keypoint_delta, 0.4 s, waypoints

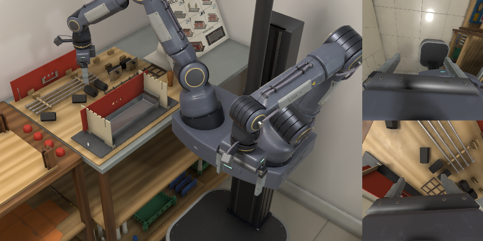R -354 1023 1493, -1 100 -1, -18 0 98, 90. L 168 902 833, 0 100 0, -77 0 64, 110. Base. Camera 1178, 1 64 76, 100 -2 0

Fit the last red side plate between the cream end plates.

R422536550445501502546499507 L500500500500500500500500500
